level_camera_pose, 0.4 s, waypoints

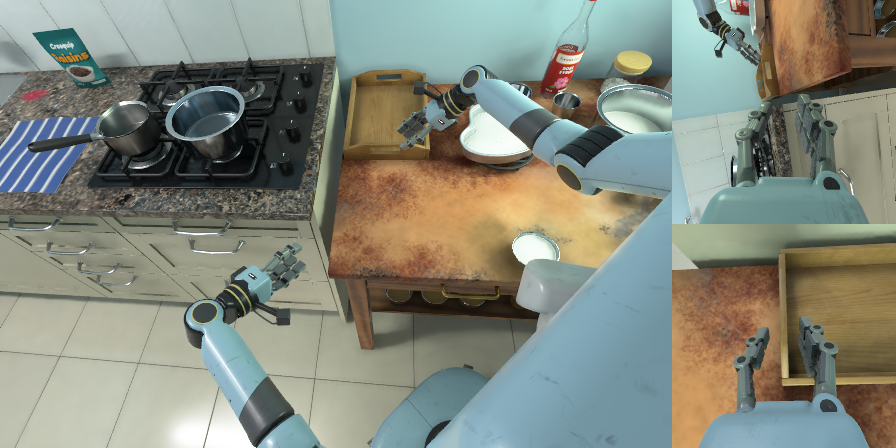R 102 715 736, -70 71 7, 10 0 99, 40. L -165 676 375, 58 34 74, -21 94 -27, 34. Camera 792, -10 83 55, 99 12 0
R526679434430571507510500599040 L459669344558534574479594473034

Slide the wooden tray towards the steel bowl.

R522688435430571508511500599040
